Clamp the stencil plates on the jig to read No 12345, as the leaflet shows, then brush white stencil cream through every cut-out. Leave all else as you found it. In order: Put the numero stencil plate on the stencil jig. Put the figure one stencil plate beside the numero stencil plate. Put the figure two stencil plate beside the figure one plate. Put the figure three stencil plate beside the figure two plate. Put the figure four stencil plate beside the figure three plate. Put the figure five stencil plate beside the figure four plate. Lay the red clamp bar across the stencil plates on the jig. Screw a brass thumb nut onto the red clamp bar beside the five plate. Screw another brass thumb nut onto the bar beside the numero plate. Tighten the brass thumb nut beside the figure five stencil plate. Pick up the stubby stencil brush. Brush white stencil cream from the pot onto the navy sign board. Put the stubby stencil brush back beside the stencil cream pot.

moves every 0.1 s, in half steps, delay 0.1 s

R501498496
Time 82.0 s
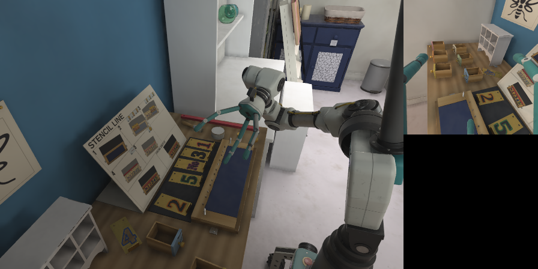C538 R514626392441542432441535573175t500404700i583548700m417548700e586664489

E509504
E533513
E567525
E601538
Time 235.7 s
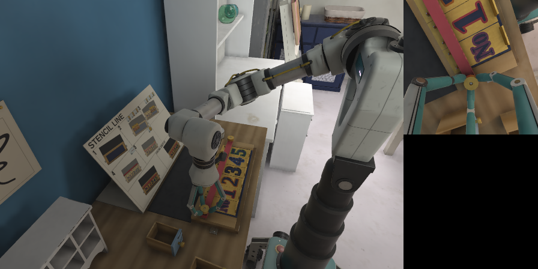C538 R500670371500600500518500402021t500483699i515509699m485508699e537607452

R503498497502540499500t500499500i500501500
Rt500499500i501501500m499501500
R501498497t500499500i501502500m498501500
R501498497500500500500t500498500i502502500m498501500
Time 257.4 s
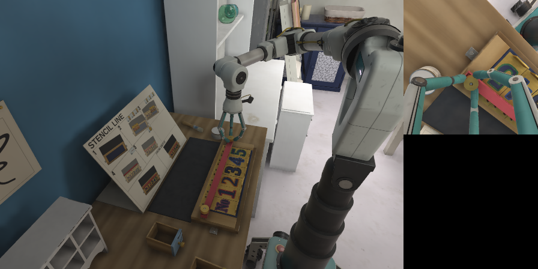C538 R529671462500600499484499401021t500484698i517501699m491514699e597586518

hold
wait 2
Rt501507498i488499497m507490496
Rt500501500i500500501m500500501
Rt500499500i501501500m499500500
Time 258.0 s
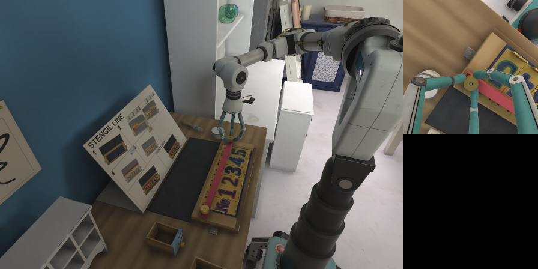C538 R529671462500600499478499402021t500483698i517501699m491514699e597586517

R501496497t500499500m497500500
Rt500498499i500503499
Rt500498500i501503500m497501500
Rt500497500i502504500m497501500
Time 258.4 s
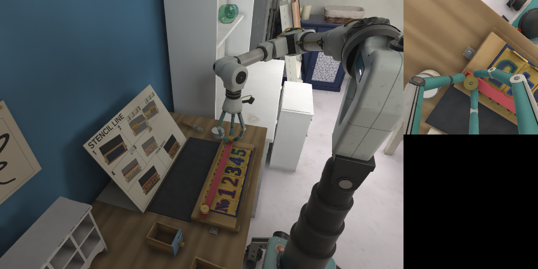C538 R529670462500600499478499403026t500480698i520502699m489515699e597586517

Rt500498500
Rt500499500i501503500m497501500
R501498497i500504500m495498500
R501488497t500499501i499505500m495497500
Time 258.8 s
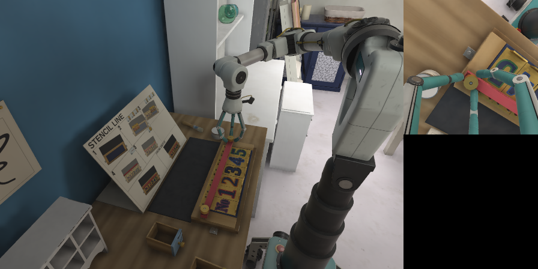C538 R529670462500600499478499403032t500478698i522506699m485516699e597586517

R499472498t500498501m496497500
R491456505502502499500i500503501m497499501
R476446517501506497500m498499500
R452452537502512493500t500499500
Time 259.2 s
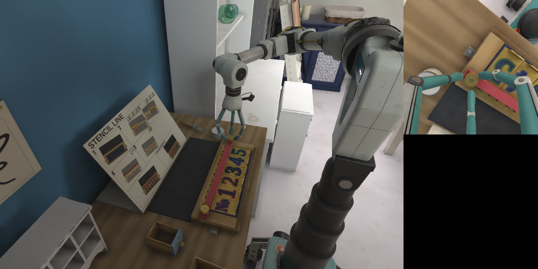C538 R529666462500600499477500403035t500476699i521511700m480513700e597585518

R426470559500518489500e459484494
R407486577501522487500
R395494585501526487500
R392496589501526487500
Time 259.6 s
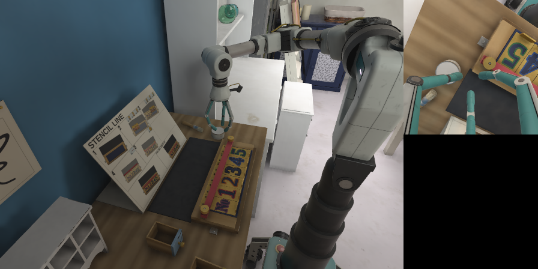C538 R517662472506600499468501405036t500476699i522512700m479512699e591583517

R392498589501526487500
R392498589501526487500
R392498589501526487500
R394500588502526489500
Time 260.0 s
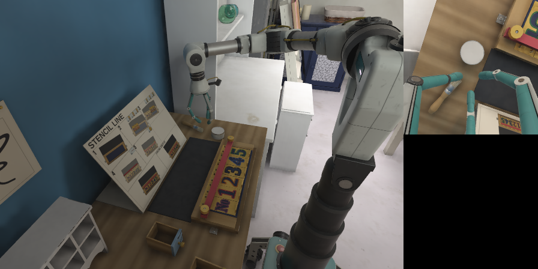C538 R500662487515599498454505411036t500476699i522512700m479512699e577583512

R399506584504524488500
R415520570503522490500
R440538550504516494500
R466548530
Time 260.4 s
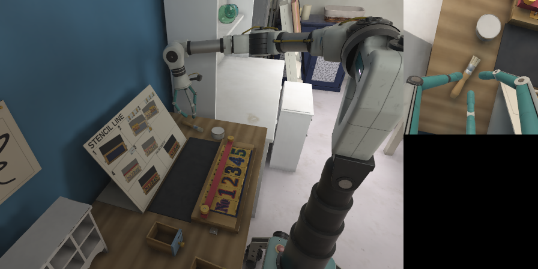C538 R484664500522597495443508418036t500476699i522512700m479512699e560581501

R486548514
R495538504
hold
hold
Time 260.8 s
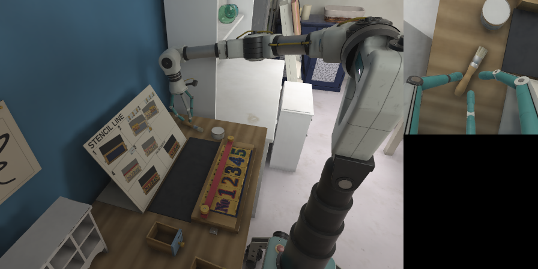C538 R481671503522597496441510420036t500476699i522512700m479512699e553584495

R503500497500500500500
hold
hold
hold
